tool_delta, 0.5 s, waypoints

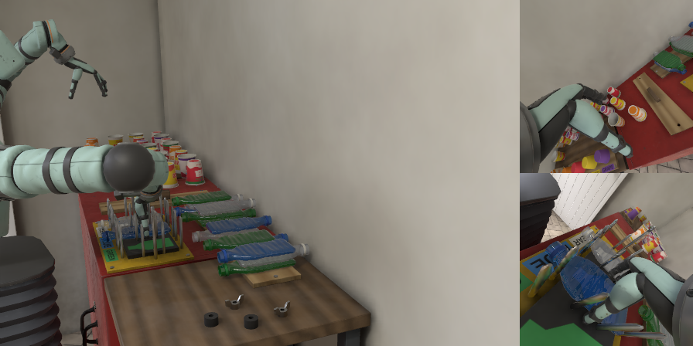R -305 475 1306, 0 100 0, -36 0 93, 49, tips 12 -4 105, 13 77 105, 5 38 53. L -515 165 1628, 0 100 0, -84 0 -54, 81, tips 13 10 103, 18 -89 104, 3 -90 105. Base. Camera 506, 0 25 97, 100 2 0

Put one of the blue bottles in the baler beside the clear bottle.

R500500501500500500504t500497500i500504500m500500500 L500500500500500500500 B500500500
